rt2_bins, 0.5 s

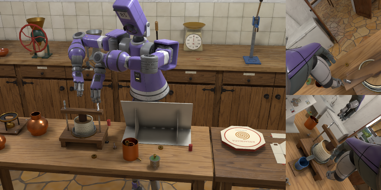R 367 -224 1061, 29 2 -96, 55 81 19, 34, tips 15 22 124, 23 71 125, 6 72 125, -10 41 66. L 457 22 1136, -10 -6 -99, -89 -44 12, 49, tips 15 -15 124, 21 -78 125, 4 -78 125, -12 -79 122. Base. Camera 1653 1230 1959, -72 -54 -43, -59 81 -2

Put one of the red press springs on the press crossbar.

0 92 185 65 122 163 168 161 128 128 128 128 128 128 128 128 128 128 128 128 105 212 136 128 128 128 125 128 128 128 128 128 128 128 128 128 128 128 128 128 128 128
